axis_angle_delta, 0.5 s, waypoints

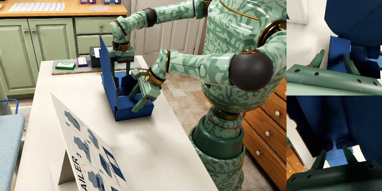R 531 -113 83, 0 -1 -100, 100 -2 0, 54. L 521 115 89, 47 -19 -86, -3 -98 20, 60. Base. Camera 691 795 606, -24 -79 -57, -97 25 6

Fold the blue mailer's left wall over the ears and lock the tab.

right position: 0.0 0.0 -0.7; rotation: 0.13 0.99 -0.04 0.4; gripper: 5.4
left position: 0.1 -0.5 -0.3; rotation: 0.85 -0.20 -0.49 0.3; gripper: 6.0
base: 0.0 0.0 0.0
